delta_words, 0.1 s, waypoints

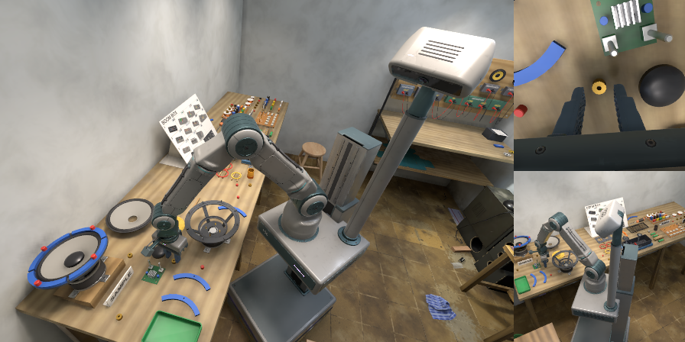R -224 812 492, 0 100 0, -92 0 39, 31. Base. Camera 848, 6 62 79, 99 -10 0

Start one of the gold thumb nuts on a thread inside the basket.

R right 1 down 20 away 1 tipaway 0 B500500500
